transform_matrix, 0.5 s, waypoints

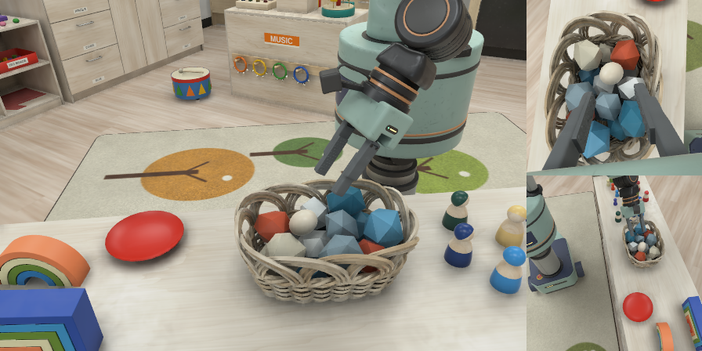R 390 534 131, 56 6 -83, 11 -99 0, 44. Camera 557 990 450, -15 -83 -53, -98 20 -4
matrix: 0.824 0.106 0.556 0.390 0.088 -0.994 0.059 0.534 0.559 0.000 -0.829 0.131; gripper: 0.044

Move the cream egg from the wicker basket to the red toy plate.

matrix: 0.824 0.108 0.555 0.400 0.089 -0.994 0.061 0.537 0.559 -0.001 -0.829 0.115; gripper: 0.047
